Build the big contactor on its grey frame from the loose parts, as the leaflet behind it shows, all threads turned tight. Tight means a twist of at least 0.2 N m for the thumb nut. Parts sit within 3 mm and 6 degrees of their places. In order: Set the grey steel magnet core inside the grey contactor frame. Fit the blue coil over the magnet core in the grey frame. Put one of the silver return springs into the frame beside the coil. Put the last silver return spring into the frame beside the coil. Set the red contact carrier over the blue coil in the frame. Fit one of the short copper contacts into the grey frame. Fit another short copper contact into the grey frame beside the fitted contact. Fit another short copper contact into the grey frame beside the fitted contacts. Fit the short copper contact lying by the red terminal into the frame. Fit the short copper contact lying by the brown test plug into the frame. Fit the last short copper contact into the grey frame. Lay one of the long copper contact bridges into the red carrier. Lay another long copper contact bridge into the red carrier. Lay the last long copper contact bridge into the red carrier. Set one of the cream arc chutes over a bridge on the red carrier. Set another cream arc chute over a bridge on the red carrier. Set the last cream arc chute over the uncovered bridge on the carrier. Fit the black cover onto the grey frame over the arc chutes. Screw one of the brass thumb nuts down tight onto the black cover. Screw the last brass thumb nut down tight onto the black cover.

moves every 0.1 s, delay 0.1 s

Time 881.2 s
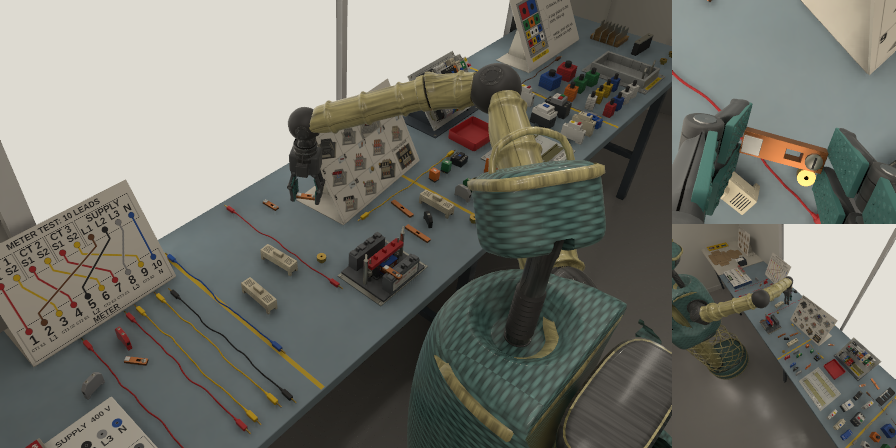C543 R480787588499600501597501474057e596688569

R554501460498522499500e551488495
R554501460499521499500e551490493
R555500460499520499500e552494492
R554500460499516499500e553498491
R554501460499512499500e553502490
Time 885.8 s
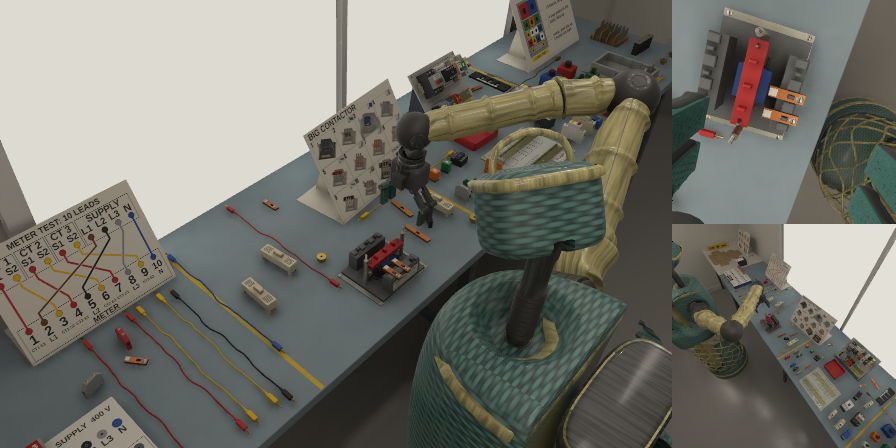C543 R539757548499600500573501432104e659687556

R481473518
R470486527
R462495535500499500500
R456500542e454484509
R453500545e450488510
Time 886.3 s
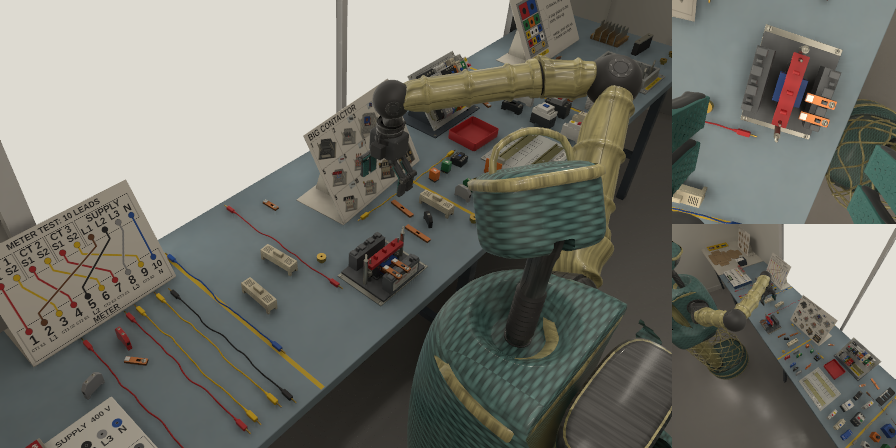C543 R522749564500600499574500433104e642677558

R453500545e449490509
R454500544501499500500e448487505
R453500544e446490504
R452500545e445498506
R452501547e445504506
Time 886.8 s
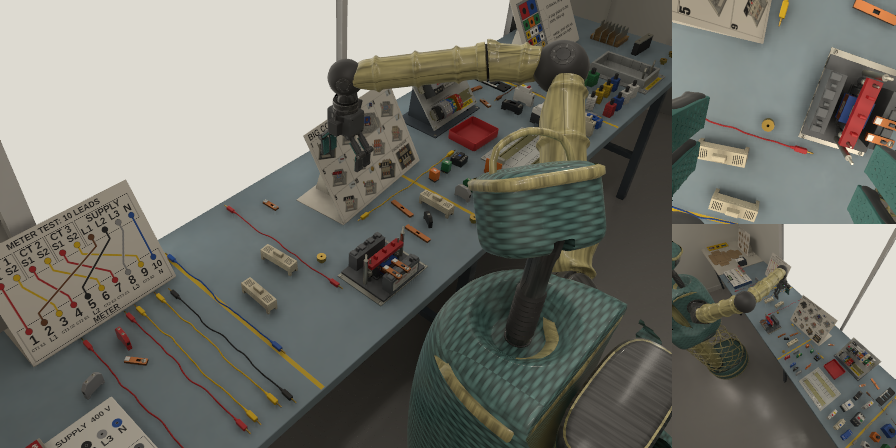C543 R496749588501600499575499433104e612673561

R452501547e444507505
R452500546502499501500e443511504
R452500546e441515503
R452500546e438520501
R453501546e435525499
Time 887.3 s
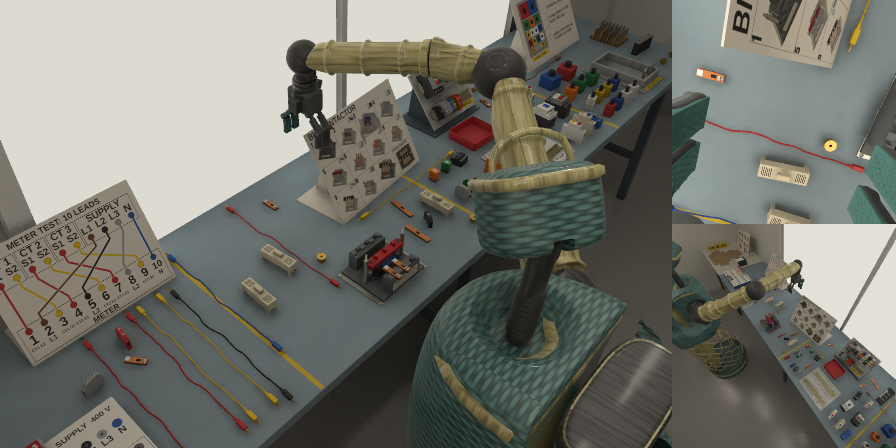C543 R469749613500600499575499434104e579680563

R456503543
R460506539
R467517531502499500500
R475532523
R485549515
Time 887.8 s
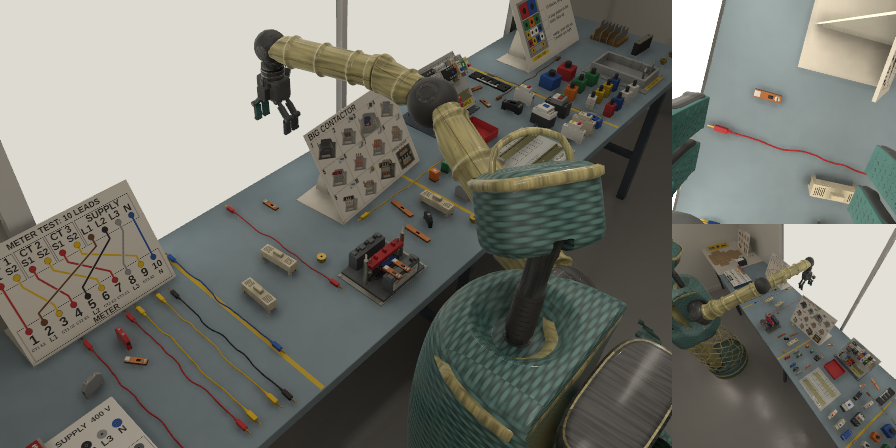C543 R449757631500600499576499435104e546698560

R492560509e491532506
R498563504e500528509
R500561501501499500500e503526509
R500553500
R500545499
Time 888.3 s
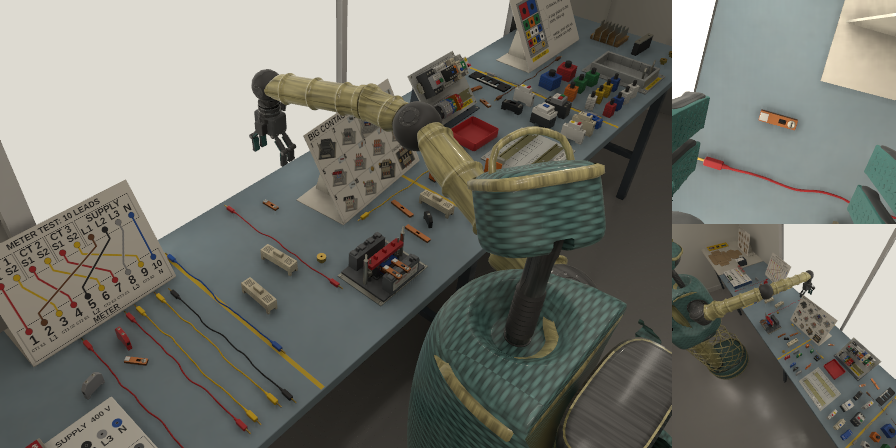C543 R447789633500600500577500436104e543714563

R500536499
R500529499
R500520500
R500514499
R500506499
